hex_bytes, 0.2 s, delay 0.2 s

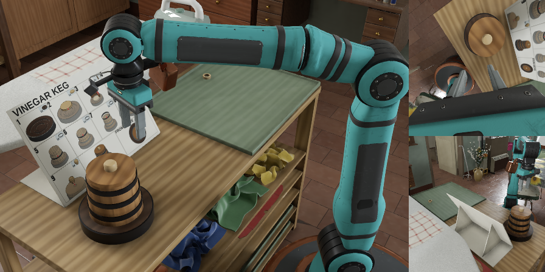R -165 641 888, 0 100 0, -67 0 75, 48. Camera 938, 0 60 80, 100 0 0

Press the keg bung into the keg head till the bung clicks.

done
